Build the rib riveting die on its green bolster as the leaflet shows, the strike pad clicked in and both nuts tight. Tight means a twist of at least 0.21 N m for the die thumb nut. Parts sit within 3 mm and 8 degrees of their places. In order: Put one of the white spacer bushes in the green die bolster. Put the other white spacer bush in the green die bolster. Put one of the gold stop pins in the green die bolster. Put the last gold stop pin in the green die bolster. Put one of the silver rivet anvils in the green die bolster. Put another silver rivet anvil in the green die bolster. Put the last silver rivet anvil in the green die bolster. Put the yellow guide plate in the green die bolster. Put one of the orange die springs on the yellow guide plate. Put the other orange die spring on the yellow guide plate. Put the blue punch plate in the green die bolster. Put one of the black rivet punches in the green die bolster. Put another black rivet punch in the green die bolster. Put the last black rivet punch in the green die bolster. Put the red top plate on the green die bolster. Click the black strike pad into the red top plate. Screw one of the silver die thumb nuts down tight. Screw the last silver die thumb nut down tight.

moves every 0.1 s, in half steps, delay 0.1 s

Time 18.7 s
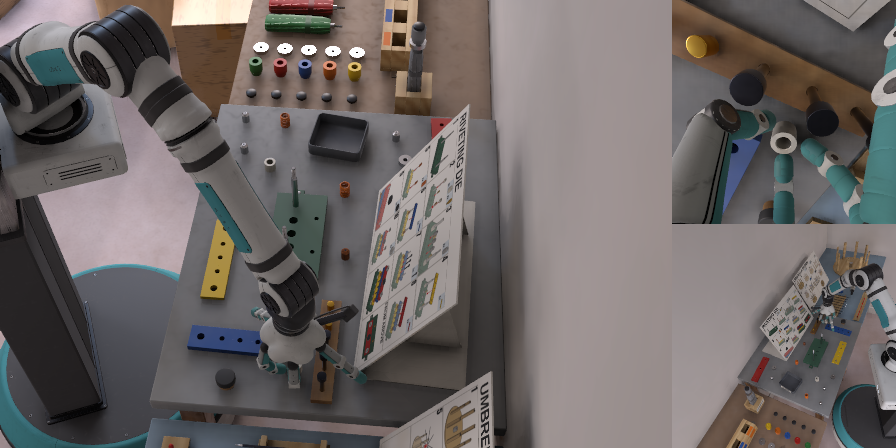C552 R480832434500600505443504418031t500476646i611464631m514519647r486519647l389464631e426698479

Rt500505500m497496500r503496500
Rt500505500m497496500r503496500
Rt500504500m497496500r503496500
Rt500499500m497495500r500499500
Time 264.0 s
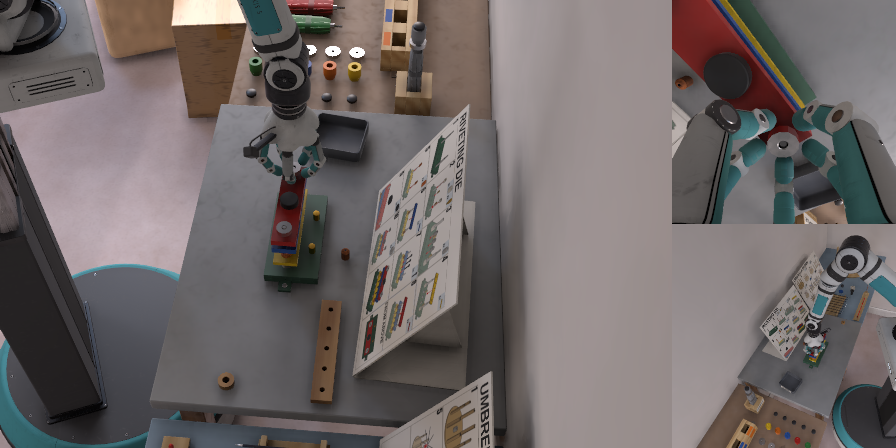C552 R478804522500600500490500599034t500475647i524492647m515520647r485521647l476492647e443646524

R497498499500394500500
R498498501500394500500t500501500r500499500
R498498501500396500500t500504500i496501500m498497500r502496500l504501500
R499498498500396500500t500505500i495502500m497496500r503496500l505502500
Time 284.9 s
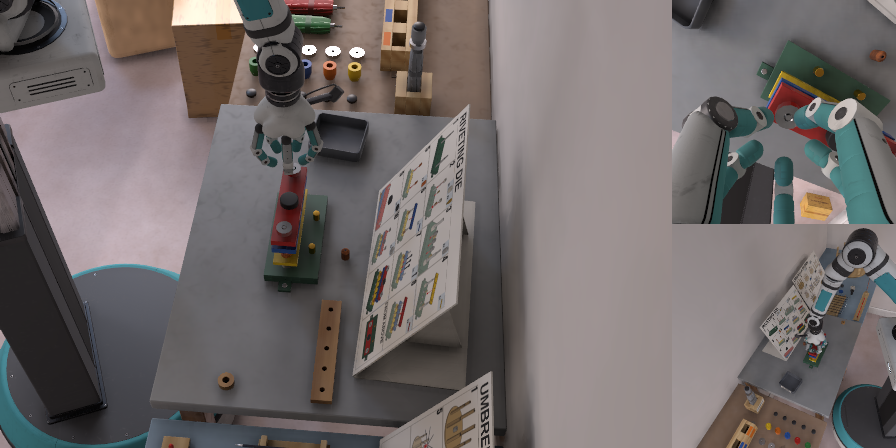C552 R472793523500600500449500414045t500469647i529490646m518524646r482525646l471491646e433636524

R420442506
R435458504
R456474502m501502500
R478488500
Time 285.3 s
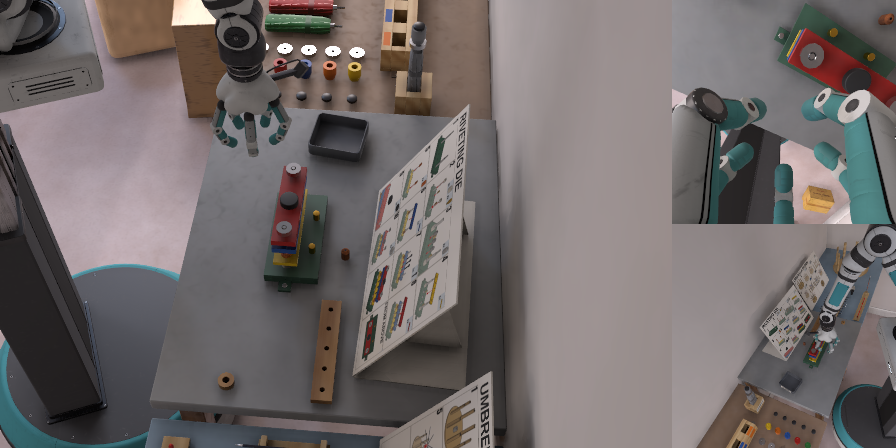C552 R458783524500600500449500414059t500462647i536488646m522530646r478530646l464489646e421626525

hold
R497498499
hold
hold
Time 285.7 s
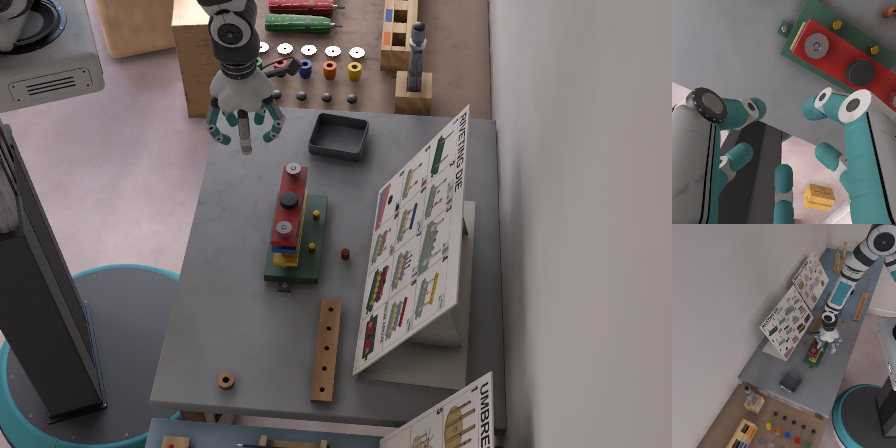C552 R458783524500600500449500414059t500462647i536488646m522531646r478530646l464489646e420625525

hold
hold
hold
hold
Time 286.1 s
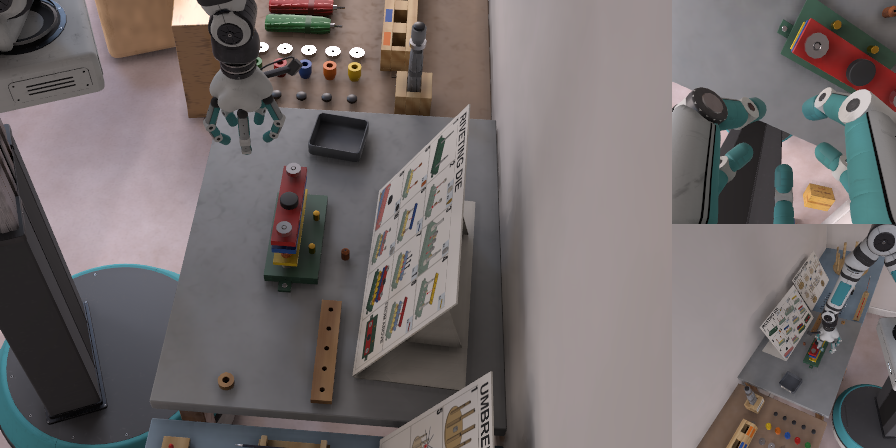C552 R458783524500600500449500414059t500462647i536488646m522531646r478530646l464489646e420625525

hold
hold
hold
hold
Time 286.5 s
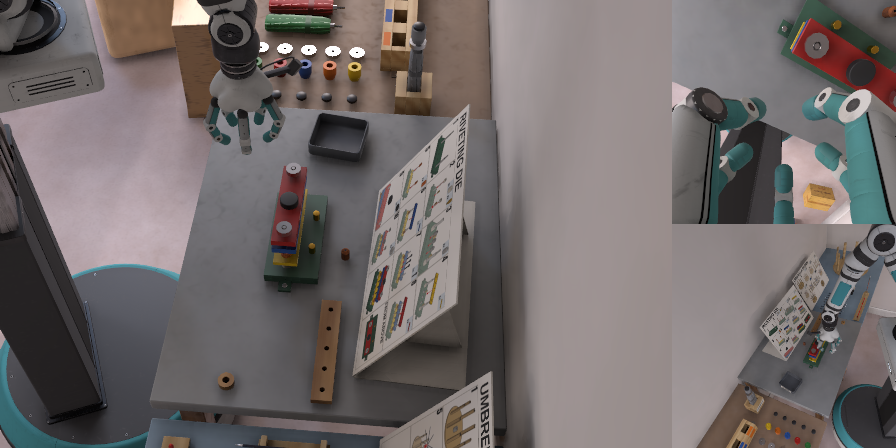C552 R458783524500600500449500414059t500462647i536488646m522531646r478530646l464489646e420625525

done
